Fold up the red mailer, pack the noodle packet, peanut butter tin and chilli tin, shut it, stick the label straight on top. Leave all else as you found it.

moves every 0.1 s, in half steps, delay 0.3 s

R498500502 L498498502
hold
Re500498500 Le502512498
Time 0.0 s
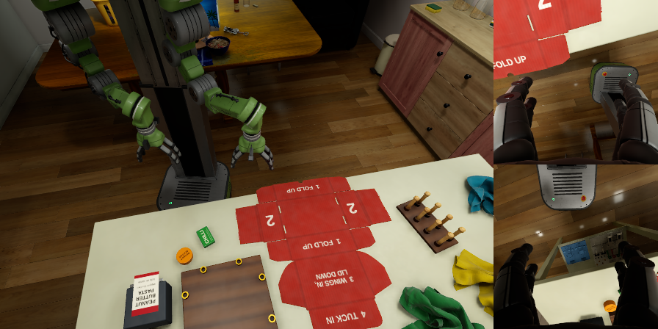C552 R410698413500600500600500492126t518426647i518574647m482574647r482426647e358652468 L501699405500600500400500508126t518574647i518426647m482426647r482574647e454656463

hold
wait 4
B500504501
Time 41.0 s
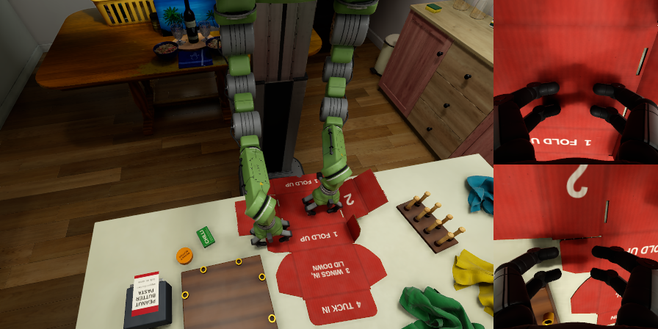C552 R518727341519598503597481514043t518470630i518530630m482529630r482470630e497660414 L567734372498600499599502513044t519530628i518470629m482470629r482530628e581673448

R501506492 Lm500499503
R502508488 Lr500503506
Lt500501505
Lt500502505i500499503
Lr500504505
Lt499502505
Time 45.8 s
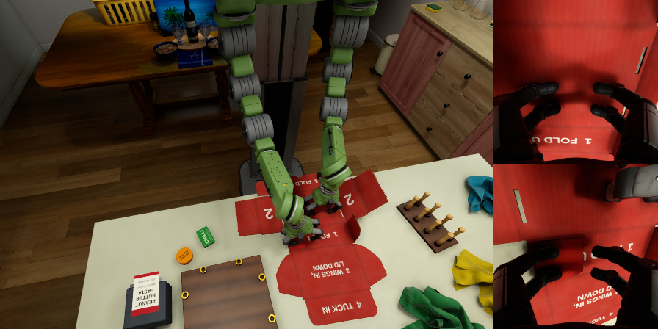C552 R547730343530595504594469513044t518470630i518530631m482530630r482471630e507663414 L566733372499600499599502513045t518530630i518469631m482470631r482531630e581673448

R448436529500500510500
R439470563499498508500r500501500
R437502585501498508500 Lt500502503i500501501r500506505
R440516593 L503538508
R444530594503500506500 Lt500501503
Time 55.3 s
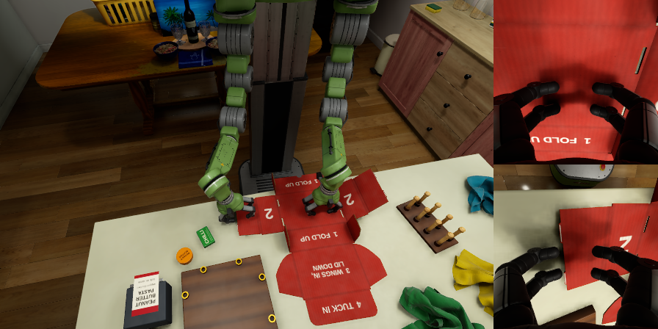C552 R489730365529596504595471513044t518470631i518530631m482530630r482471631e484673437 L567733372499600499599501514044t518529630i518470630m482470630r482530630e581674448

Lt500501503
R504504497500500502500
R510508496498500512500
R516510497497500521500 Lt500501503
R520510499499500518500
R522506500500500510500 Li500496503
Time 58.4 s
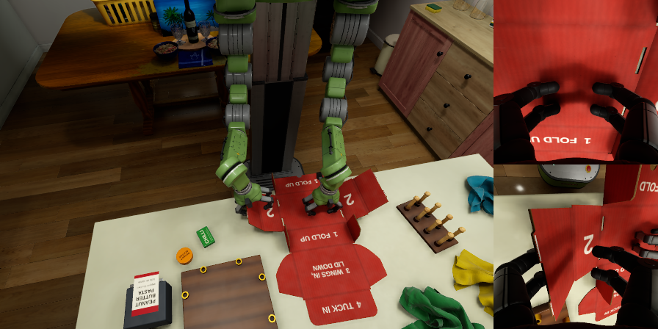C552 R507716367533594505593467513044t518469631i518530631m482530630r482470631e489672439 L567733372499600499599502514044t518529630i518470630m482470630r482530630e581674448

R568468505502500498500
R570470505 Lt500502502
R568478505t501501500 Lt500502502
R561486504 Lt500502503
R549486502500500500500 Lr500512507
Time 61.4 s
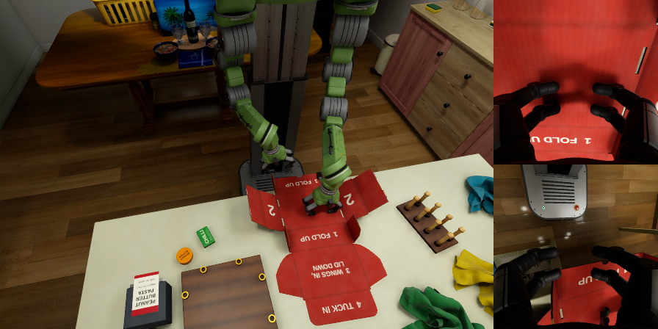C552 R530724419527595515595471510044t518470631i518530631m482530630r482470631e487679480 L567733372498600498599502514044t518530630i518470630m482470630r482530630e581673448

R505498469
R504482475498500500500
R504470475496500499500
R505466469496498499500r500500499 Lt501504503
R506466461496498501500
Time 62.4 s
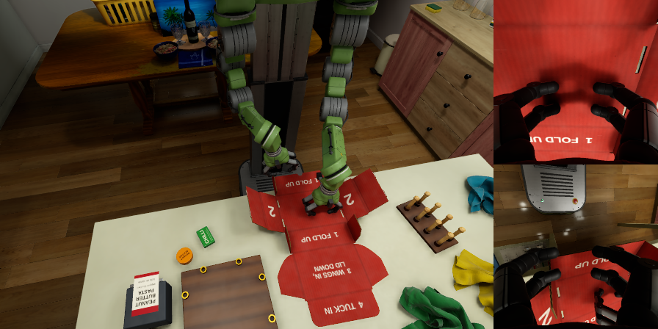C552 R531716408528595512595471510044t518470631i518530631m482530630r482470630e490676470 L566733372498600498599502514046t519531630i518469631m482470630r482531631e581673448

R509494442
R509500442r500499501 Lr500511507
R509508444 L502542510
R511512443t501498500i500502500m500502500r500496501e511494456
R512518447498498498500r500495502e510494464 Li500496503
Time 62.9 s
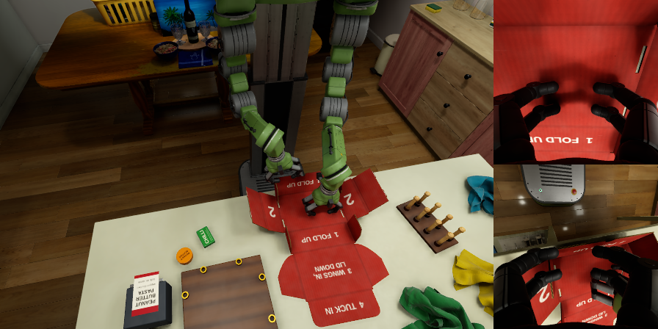C552 R533711396528595510595471510044t518470631i518530631m482530630r482471630e494674459 L566733372498600498599502513046t519530631i518469631m482470630r482531631e581673448

R512516449496498499500r500494502e509498470
R505494459495500497500e506496475 Lr500510507
R501472459495500495500r500496501e504490475 Lt499502503
R496466438489500498500r500499500e505486467 Lt499501503i500497503
R496476414482500501500t499499501r500501500e508490452 Le503512508
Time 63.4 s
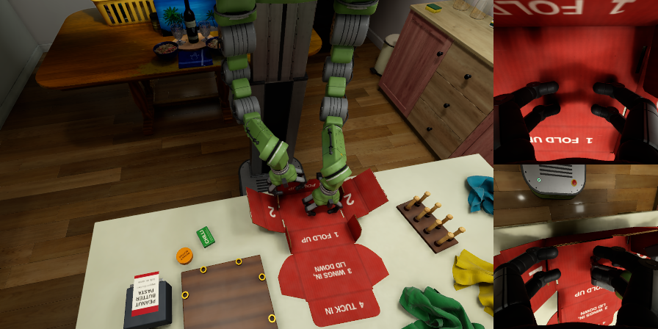C552 R535712383528596508595471512046t519469630i518532631m482532630r482469630e497672449 L566733372498600498599502514046t519530631i518469631m482470630r482531631e581673448

R504492398478502504500r500502499
R514502390475502506500 Lr500509507
R522510387475502510500 Lt500501503
R526512386475504510500t500500499
R526512388473504508500 L504540510i500498502
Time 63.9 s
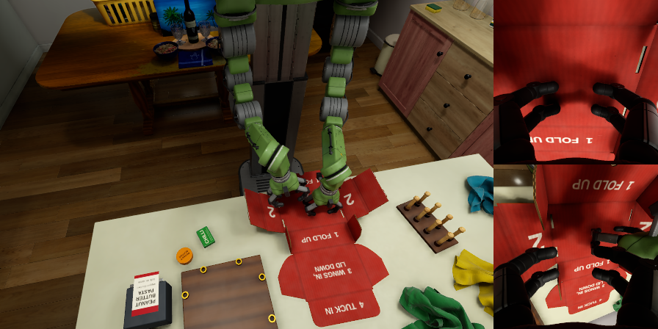C552 R535706366528596497595472515048t518468631i518532631m482532630r482467631e499670438 L566733372499600498599502514045t518530630i518469631m482470630r482531631e581673448

R526514388473504508500
R525516393475504508500 L502540510
R525522403477502508500t500502500i500498500m500498500r500503500 Lr500509506
R517542432483502507500i500497499m500497499r500504499 Li500499502
R510560464488502504500i500498500m500498500r500502500
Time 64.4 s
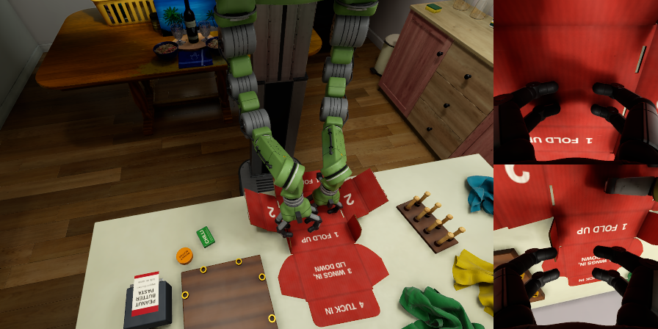C552 R540709337520595477597484517048t518468630i518532631m482532630r482468630e505666423 L567733372498600498599502514045t518530631i518469631m482470630r482531631e581673448

R504568487t500503500i500496499m500496499r500504499 L502538510
R501562496t500501500i500500501m500500501r500500501 Lt501502502i500500502r500508506
R500540500i500501500
R500518500
Rm500501500r500499500
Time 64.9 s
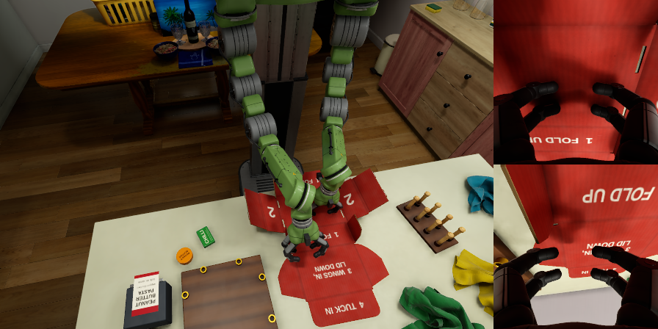C552 R543719323515593465598490517043t518470630i518529630m482529630r482471630e509665416 L567733372499600498599502514045t518530631i518469631m482470630r482531630e581673448

Li500500502
Lt500501503r500507507
hold
Lr500506507
R502502500 Li500501502
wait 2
Lt499501502
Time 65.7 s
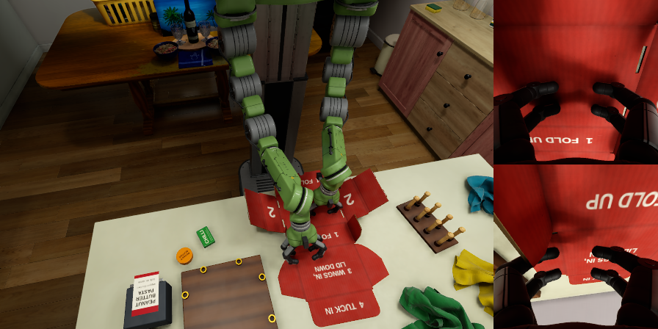C552 R543724323515592465598490517043t518471630i518530630m482530631r482470631e509667417 L567733371499600498599502514045t519530630i518469631m482470630r482531630e581673448

Li500502502
R502506502500498500500
R504512512500496500500
R505508515502494498500 Lr500506507
R502492514503496495500
R499480516503498493500 Lr500505506
R497474519505498493500t501500500 Li500503501
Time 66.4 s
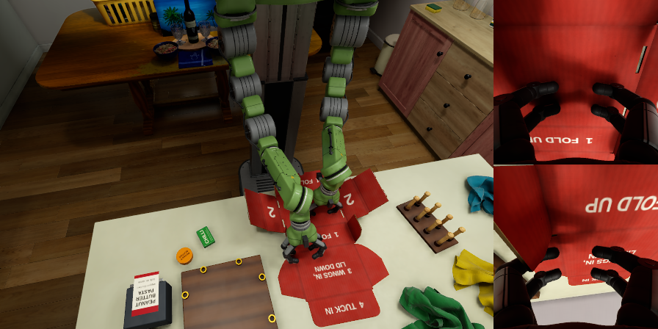C552 R544725324516592465598490519043t518471630i518530630m482530631r482470631e508668418 L567733372498600498599502514045t518530630i518469631m482470630r482531630e581673448

R496470525507498491500
R495468531507498491500
R494468535507498491500 Lt501502503i500503502
R492472540509496490500
R493478544508498489500
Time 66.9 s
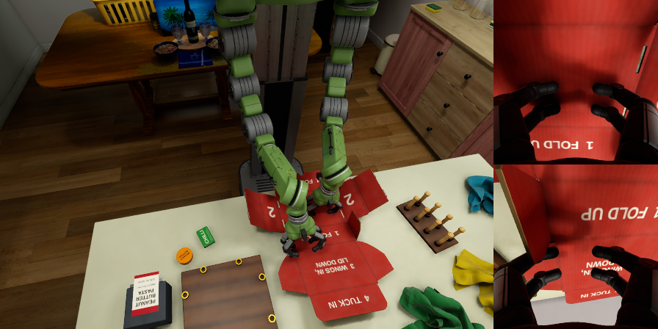C552 R544719328522592467596485522044t518470631i518530630m482530631r482470631e506669421 L567733372498600498599502514045t518530630i518469631m482470630r482531630e581673448

R491484546509498490500 Lr500505507
R492490550509498492500 Lt500502503
R492494550507500495500
R494500550505500495500 Lr500504506
R494506550506500497500 Li500502501
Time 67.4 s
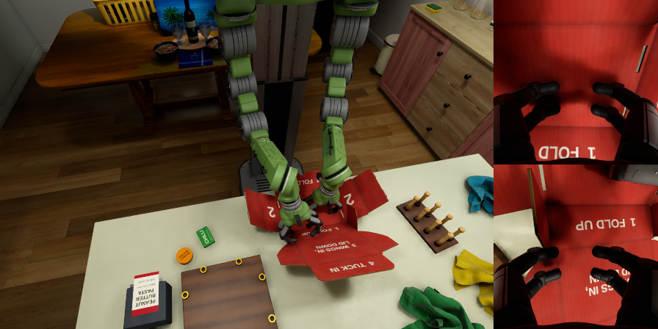C552 R542711338531591472594476525044t519470630i518530630m482530631r482470631e502672427 L566733371498600498599502514044t519530630i518470631m482470630r482531630e581673448

R494514550508502499500
R494520550508502501500e492510536
R497524543510502500500t500498501e493504530 Le505516507
R500530535514500502500 Li500501501
R502534522519500503500
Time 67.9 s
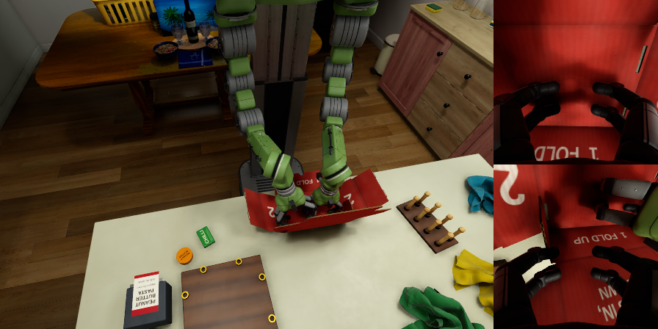C552 R540710351534591476593472525043t519471630i518530630m482530631r482470631e500675436 L566733371498600498599502514044t519530630i518470631m482470630r482531630e581673448

R502536510521500503500 Lr500503506
R503538506518500501500t500497503
R503536506t500496504
Rt500495505 L502540512t499502503
Rt500494506
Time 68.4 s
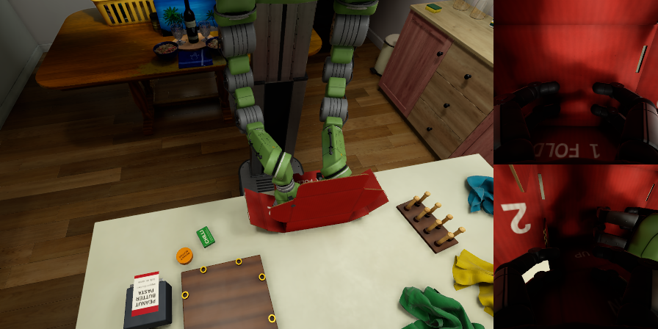C552 R539713358531594486594473522042t518472628i518530630m482530631r482470630e500674438 L567733371499600498599502514043t519530630i518470631m482470630r482531631e581673448

Rt500494507 Lt499503503
R503534506t500493507
R503536506t500493507 Lt500503503i500501501
R503538506t500492507
Rt500492508
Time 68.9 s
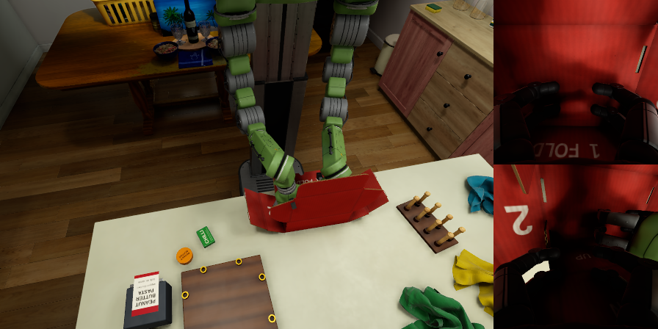C552 R539713358529595489594474521042t518472628i518530630m482530631r482470630e500673436 L567733371499600498599502514043t518529630i518470631m482470630r482531631e581673448

hold
Rt501491508 L502542510i500500501
hold
Lt501504503
R501542506505502491500 L502532512t501506503i500498501m500498500r500505505
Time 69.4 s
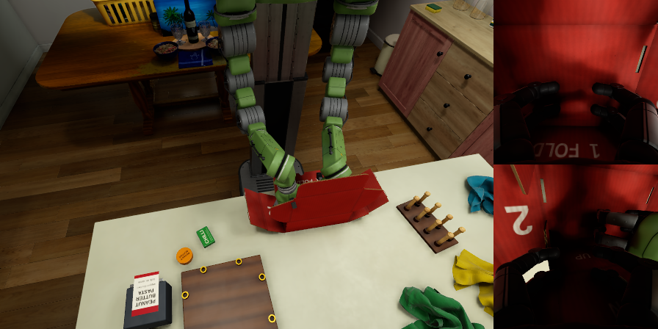C552 R539713358528595489594475521042t518472630i518530630m482530631r482470630e501673436 L567733371499600498599502514043t518529630i518470631m482470630r482531631e581673448

L504516512505498507500t501507503r500506505
R501542506t501491506 L504494512i500497501
L508470513503496508500t500506502i500498500r500507505
R501540508 L514438514498496514500t500502500i500499499r500506503
R499538508t500490506 L524412520493498521500t499497498i500500499r500499497
R499538508 L531402531494500523500t499496498r500496496
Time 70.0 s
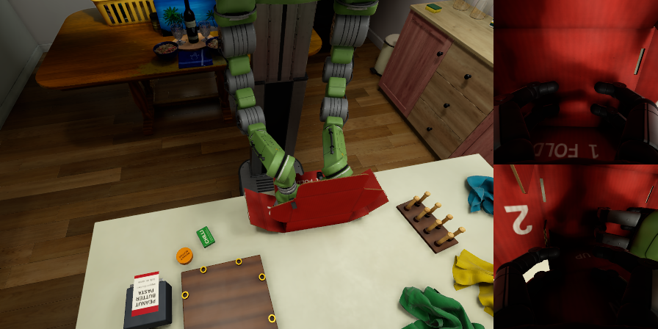C552 R539713358528595489595474520042t519472630i518530630m482530631r482470630e501673436 L567732373497600499599503514050t519534632i518468631m482468630r482531633e581673448

L532402537497500521500r500496496
L527416552501500516500
L518442574506500513500
L508466596510500511500t500500501i500501500m500501500r500499500
Re492516513 L497480608510502511500t500497501i500505499m500505499r500495499e502498587
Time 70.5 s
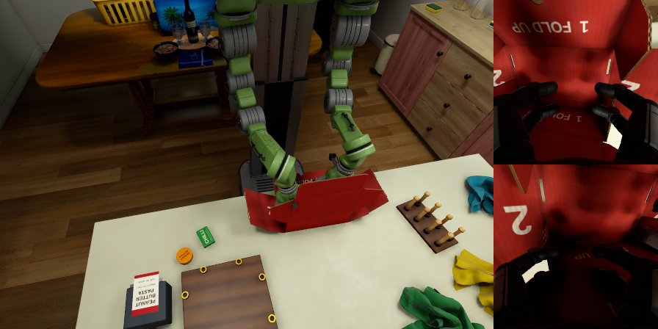C552 R540713358528595489595474520044t518470630i518530630m482530631r482470630e501673436 L572712379482598495597519515049t518533631i518468631m482468630r482533632e587668457

L491494609506502509500t500498499i500502500m500502500r500498499e499508595
Re490514514 L488506599504500510500t500498499i500503499m500503499r500497499e497514594
Re490512514 L490520575505500507500t500495498i500507498m500507498r500493498e497512569
L494540539511500504500t500499499i500501500m500501500r500499500
L498542512511502502500t500501500i500497501m500497501r500503501
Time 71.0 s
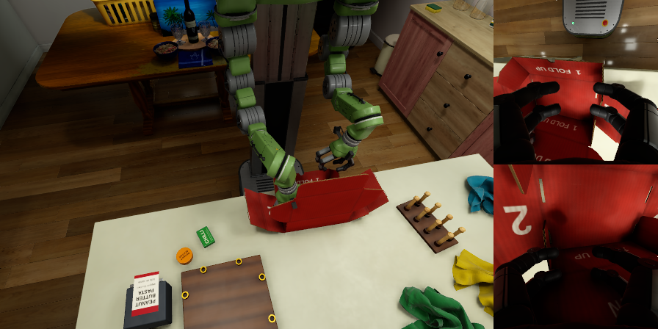C552 R540713358528595489594474520044t518470630i518530630m482530631r482470630e501673436 L574702404472596498595528516044t518531631i518471630m482471630r482529630e588665478

hold
Rt500492506
hold
hold
hold
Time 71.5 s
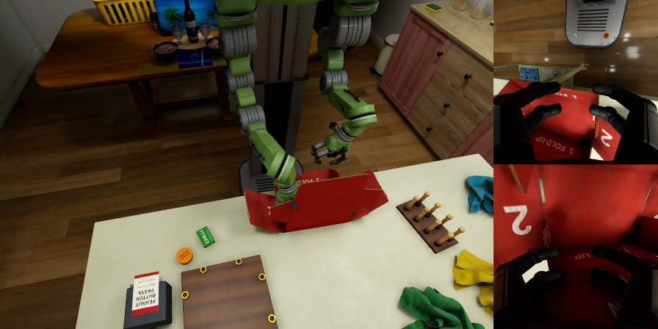C552 R540713358528595489595474520043t518470630i518530630m482530631r482470630e500672436 L572709414468595503594531517043t518530630i518471630m482471630r482529630e587668486

L500512488
L500520478502498498500
Rt501491506 L501520471500498498500
L503512467498500498500
L504504461498500498500
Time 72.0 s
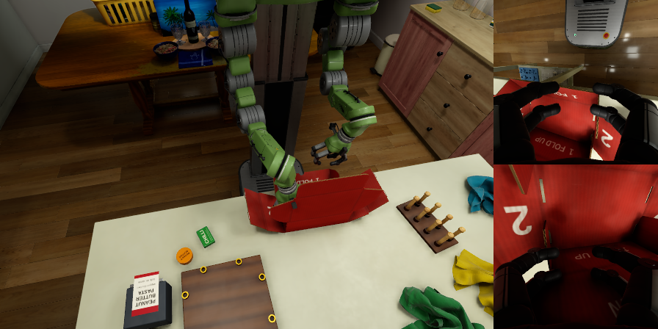C552 R540713358528595489595474520043t518471630i518530630m482530631r482470630e500672436 L572710413469595503594530517044t518530630i518470630m482470630r482530630e587668486

L505494455496500499500
L506494450
L508498450
L508504448
L506508448r500501501
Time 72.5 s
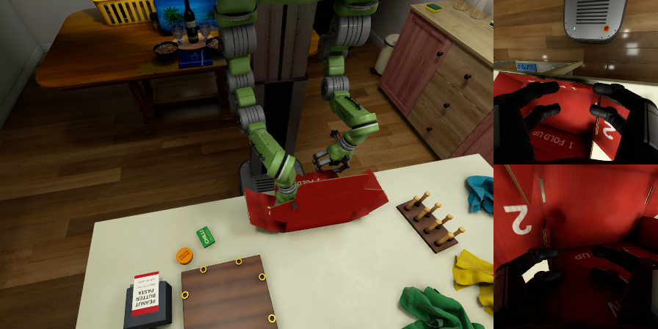C552 R540713358528595489594474520043t519471630i518530630m482530631r482470630e500672436 L573711404470595501594529517044t518530630i518470630m482470630r482529630e588670478

L506514450
L504516453498500498500r500502502
L503514455489500498500
L501512457484500499500r500503502
L501506459482500499500
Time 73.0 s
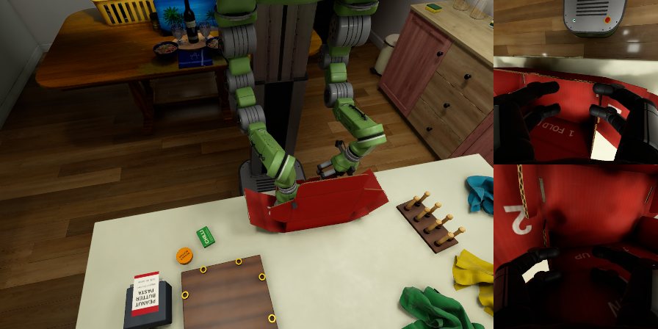C552 R540713358528595489594474520043t519471630i518530630m482530631r482470630e500672436 L575712392470595501594529517044t518530630i518470630m482470630r482529630e589669467

Rt500491506 L503504459484500499500t500502502r500500499
L505504459494500501500t501502502r500499499
L506508463507500503500t501502502
L503514469511500502500
L502518477508500501500
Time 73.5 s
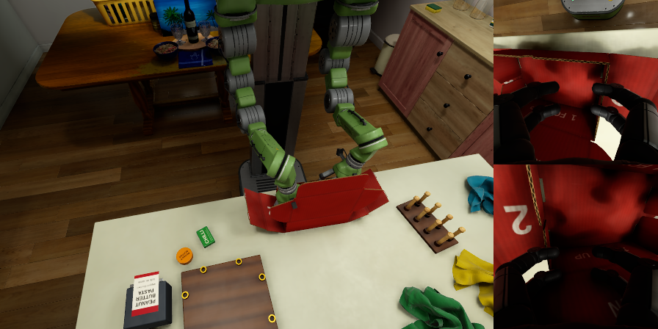C552 R540713358528595489594474520043t518471630i518530630m482530631r482470630e500672436 L576713381472596490595529514043t518529630i518470630m482470630r482531631e589673462

L500528488504500501500t500502502
L499532496
L498532500
Lt500504503
Lr500503503
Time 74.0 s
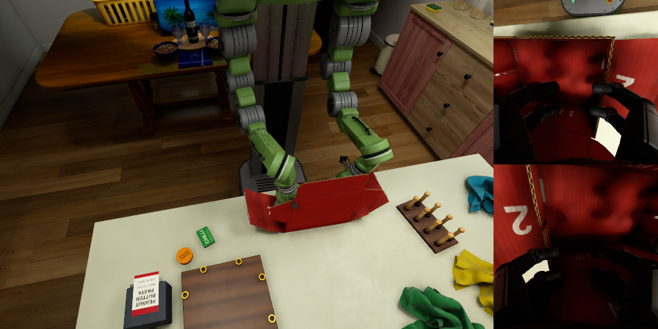C552 R540713358528595489595474520043t518471630i518530630m482530631r482470630e500672436 L578714376472596495595528516043t519528630i518470630m482470630r482528629e590670453

R501540504 Lt499505504r500504503
Lt499506504
L496530501r500505504
Lt500507504
Lr500506504
L498532500r500506505
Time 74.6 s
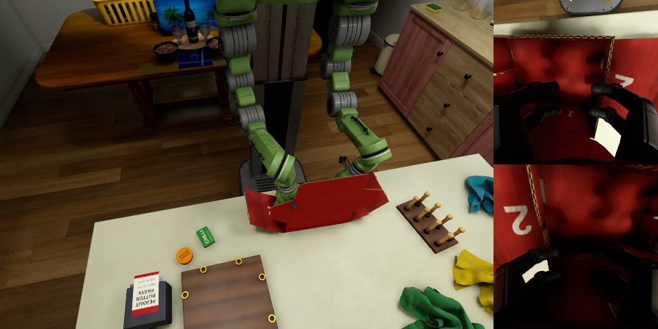C552 R540713358528595489594474521043t518471630i518530630m482530631r482470630e500672436 L578715376474596495595527516042t518528629i518470630m482470630r482528629e590670453

L498532500t500507504
Lr500506505
R499538506t501489506i500502500m500502500r500498500 Lt500508504r500507505
R499524508507502491500 Lt501508504r500507505
R498506511509504490500r500498500 Lt501508505r500507506
R496486511508504489500t501490505
R491466506507502491500 Lr500508506
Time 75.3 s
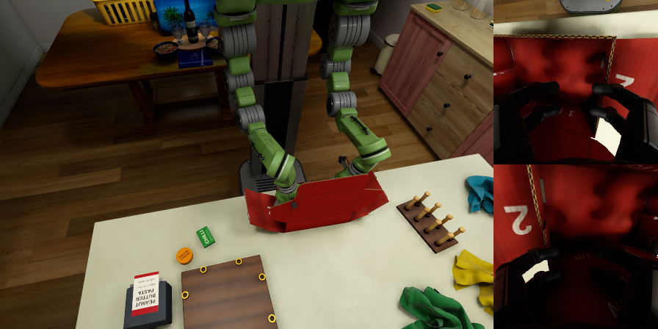C552 R540713359529595489594474521044t518470630i518531630m482531631r482470630e500672436 L577715375474596494595526516043t518529630i518470630m482470630r482529629e589671453

R463460508t500500499 Lr500510506
R429468514504500497500t499506496 Lt500507504r500511506
R404478520504500499500t499507495 L501532506r500512506
R395482517504500501500 Lr500513506
R392490510504500501500t500503498 L501532504
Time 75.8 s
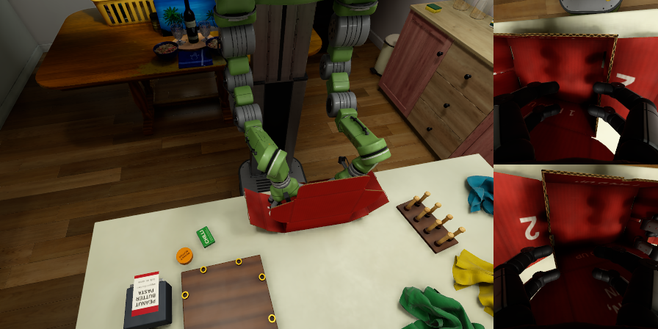C552 R534706362533594494593468518054t519461635i518532630m482532631r482468630e498671437 L577714375475597494595526516045t519530631i518470630m482470630r482526630e589671453

R391498500506500499500 L501532504t500505502i500501500m500501500r500507503
R391506489506500497500 Lt500499500i500504499m500504499r500499500
R392514481505500495500 Lt500497498i500506498m500506498r500495498
R395528479505500493500 Lt500497499i500505499m500505499r500498500
R402542482507498493500 Li500501500m500501500r500503502
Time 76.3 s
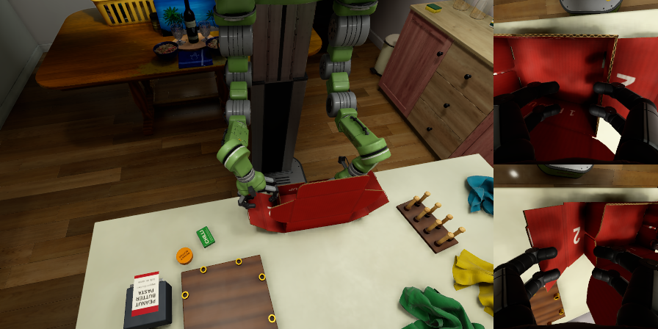C552 R506702366535594496593466517047t518468630i518532630m482532631r482468630e489668441 L577714375474597494595526516045t519531631i518470630m482470630r482528630e589670453

R425560488509498492500 L497526507t500501502i500499501m500498501r500507504
R450572490511500494500 L497526507i500497501r500508505
R479568495510500498500 L499528506t500503503m500498501r500509505
R500550498509500503500 L501530506m500498501
R508526501 Li500498500
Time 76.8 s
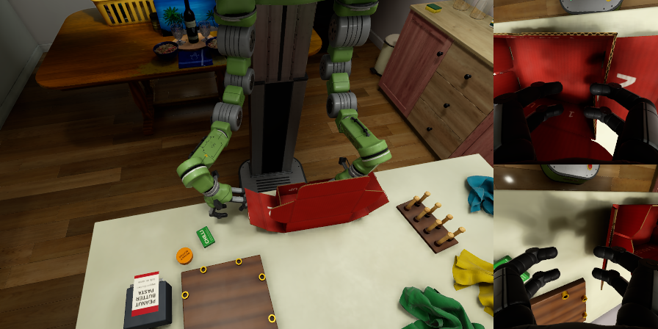C552 R483713362542591503590458515047t518468630i518532630m482532631r482468630e479666434 L577715375474596495595527516035t519526628i518474630m482474629r482520625e590671453

Lt500504503
Lm500499500r500509505
L499532506
hold
L499532506503502508500m500499500
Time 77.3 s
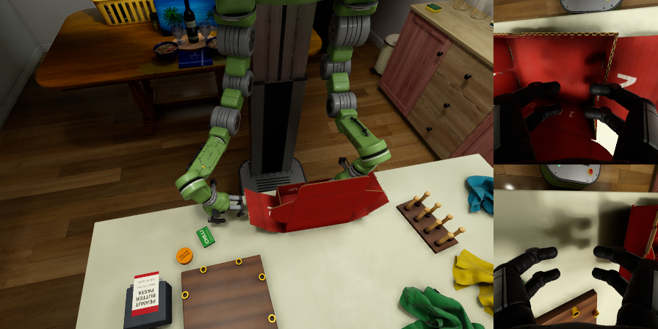C552 R482721362542591507590458513047t518468630i518532630m482532631r482468630e477668431 L577715375474596494595527516038t519525628i518471630m482472630r482520625e589671453

R504502497
R522500500
R557494503500500502500 Lr500509506
R584488507499500504500
R594486507499498504500
R591484509499498504500
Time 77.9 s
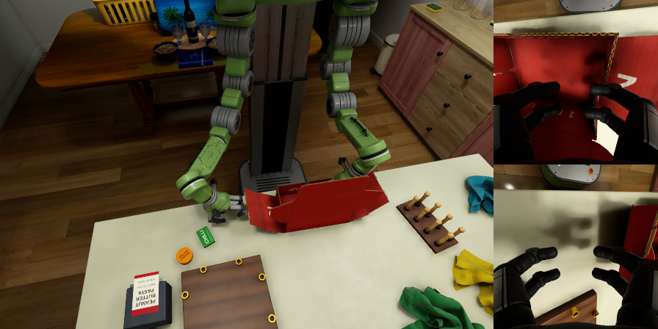C552 R483721362542591507590458513047t518468630i518532630m482532631r482468630e478668431 L577715375474596495595526515039t518525627i518471630m482471630r482520625e589671453

R583478509
R574474508
R570472509
R568474509
R566480507
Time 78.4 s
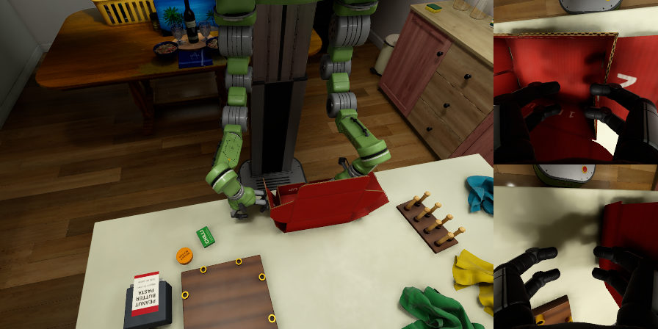C552 R504717365538592506591461514047t518468630i518532630m482532631r482468630e487671436 L577715375474596495595526515038t518525627i518471630m482471630r482520625e589671453

R562488506
R558496507
R552502506
R545512505i500501501
R537524502m500502501
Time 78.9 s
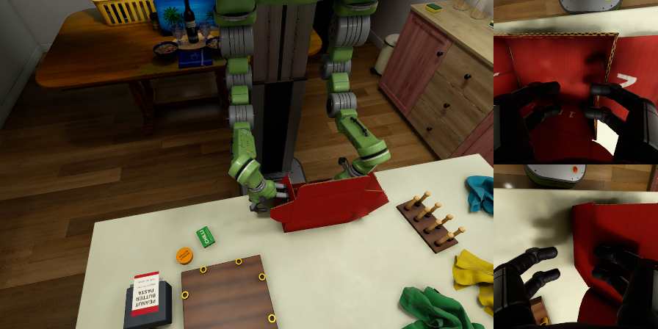C552 R521711367538592506591461514047t518468630i518531630m482531631r482468630e492671437 L577715375474596495595526515039t518525627i518471630m482471630r482520625e589671453

R531532503500500502500i500503501m500503501
R523536502499500506500t500500501i500500501m500500501r500501500
R514536500498500512500t500502500i500495499m500495499r500505498
R508536499497500521500t500506499i500489497m500489497r500511497e513500504
R504536497496500525500t500509498i500487496m500487496r500513496e515498506 L501532506
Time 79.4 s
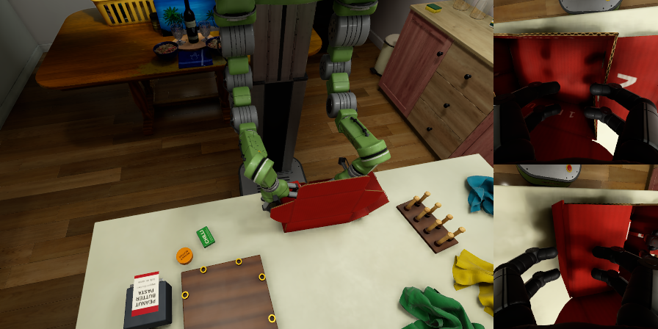C552 R531714369538592506591461514046t518468630i518531630m482531630r482468630e495673438 L577715375474596495595526515039t518526627i518471630m482471630r482520625e589671453

R499538496496500527500t500504499i500494499m500494499r500506499e515500506
R498540498496500527500t500501500i500498500m500499500r500504500e515504504
R498536498498500525500
R495530497497500521500t500505499i500494500m500494500r500508499
R491524495499500516500t500507499i500492499m500492499r500509499
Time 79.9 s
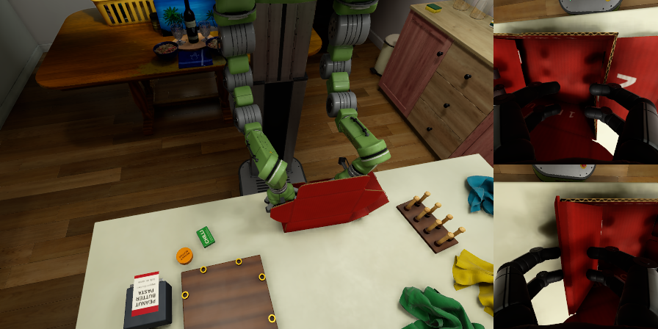C552 R532721369522597503596477515031t518474629i518521627m482521627r482475628e498674439 L577715375474596495595526515038t518525627i518471630m482471630r482521625e589670453

R489518494498500512500t500507498i500491498m500491498r500509498
R491516495499500508500t500506499i500492498m500491498r500509498
R493512497t500506499i500492498m500492498r500509498
R495508497501500504500t500506499i500492498m500492498r500509498
R497506496t500506498i500492498m500492498r500510498
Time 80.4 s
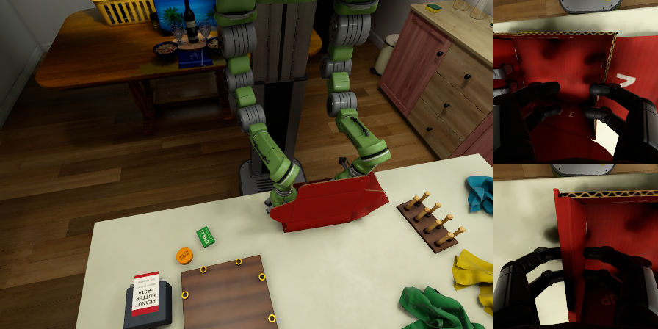C552 R530727368506600501599494515020t518480628i518516627m482517627r482482627e501674439 L577715375474596495595526515038t518525627i518471630m482471630r482520625e589670453

Rt500506498i500492498m500492498r500510497
Rt500506498i500491497m500491497r500511496
R500506498t500506498m500490496r500512495
Ri500490495m500489495r500513494
Rt500507497i500489494m500489494r500514493
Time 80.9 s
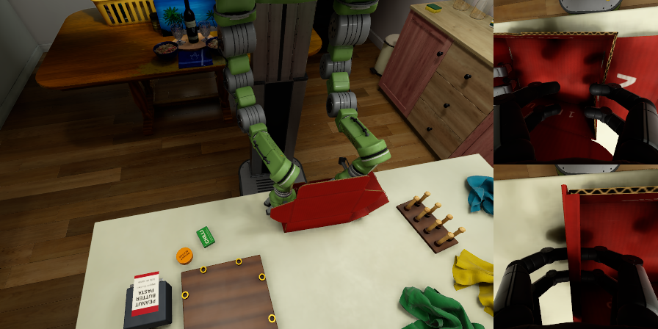C552 R528728368503600500599497515005t518487627i518509626m482509626r482488627e501674440 L577715375474596495595526515038t518525627i518471630m482471630r482520625e589670453

Rt500507496i500488493m500488493 L499522506r500509505
Ri500487493m500487493r500515492 L499506506504502510500t500506503i500498500m500499500r500510505
Rt500508495i500487492m500486492r500516491 L499488506t500506503m500498500r500510505
Ri500486491m500486491 L499468506502502510500t500505503i500497501m500497500r500508504
L513454508499502508500t500503502m500498500r500506502
L545452513495502505500t500501500r500502500
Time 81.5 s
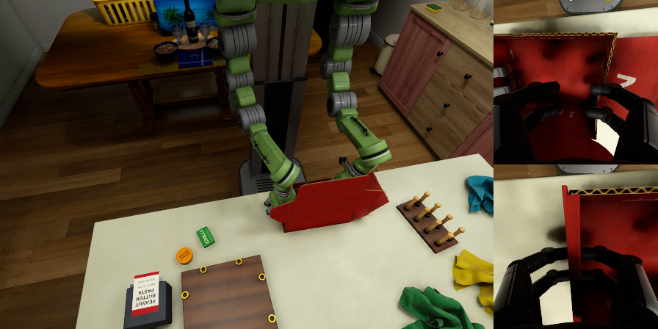C552 R528728368503600500599497515005t518488628i518509627m482509627r482488627e501674440 L577715375473596496595527515041t518527629i518471630m482470630r482524627e590670453

L576462518490500500500r500501500
L594468519488500498500e526500520
L604478519489500498500e529500514
L610488518494500499500e534498507
L610498518496500503500e538496496
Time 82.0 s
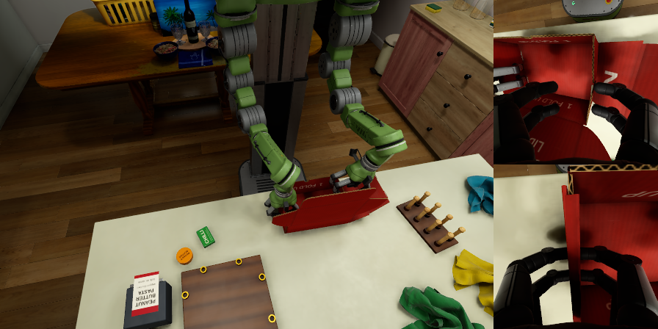C552 R528728368503600500599497515005t518488628i518509627m482509627r482488627e501674440 L586705377469595493594532513048t518532631i518468631m482468630r482532630e593666455

L610506518499500506500
L608518519501502508500
L602532518504502510500
L585550514506500509500
L560568510508500509500
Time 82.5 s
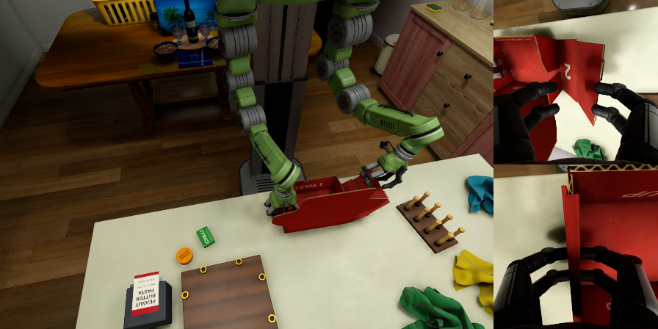C552 R528728368503600500599497515005t518488628i518509627m482509627r482488627e501675440 L614703382467594487593534511048t518532630i518468631m482468630r482532630e601665456

L532570507509500505500
L506558501509500503500
L494538499
L494516499502500500500
L496502501
